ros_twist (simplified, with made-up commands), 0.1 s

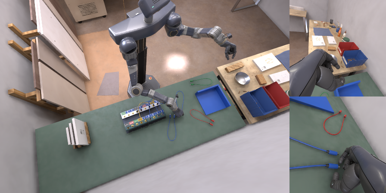R 632 -57 861, 1 0 -100, 91 41 1, 15, tips 17 26 106, 17 68 107, 6 44 74, -10 40 66, -22 40 59. L 555 425 1283, 73 -23 -64, -30 -95 0, 14, tips 15 -26 124, 15 -67 126, 6 -43 74, -10 -40 66, -21 -39 59. Base. Camera 674 -502 2131, -27 21 -94, 59 81 1

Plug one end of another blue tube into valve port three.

right_twist: {linear: {x: -0.003, y: 0.015, z: -0.007}, angular: {x: 0.00, y: 0.00, z: 0.00}}
right_gripper: {position: 0.015}
right_thumb: {thumb_x: 0.000, thumb_y: 0.000, thumb_z: 0.000}
right_index: {index_x: 0.000, index_y: 0.000, index_z: 0.000}
right_middle: {middle_x: 0.000, middle_y: 0.000, middle_z: 0.000}
right_ring: {ring_x: 0.000, ring_y: 0.000, ring_z: 0.000}
right_little: {little_x: 0.000, little_y: 0.000, little_z: 0.000}
left_twist: {linear: {x: 0.000, y: 0.000, z: 0.000}, angular: {x: 0.00, y: 0.00, z: 0.00}}
left_gripper: {position: 0.014}
left_thumb: {thumb_x: 0.000, thumb_y: 0.000, thumb_z: 0.000}
left_index: {index_x: 0.000, index_y: 0.000, index_z: 0.000}
left_middle: {middle_x: 0.000, middle_y: 0.000, middle_z: 0.000}
left_ring: {ring_x: 0.000, ring_y: 0.000, ring_z: 0.000}
left_little: {little_x: 0.000, little_y: 0.000, little_z: 0.000}
cmd_vel: {linear: {x: 0.000, y: 0.000}, angular: {z: 0.00}}
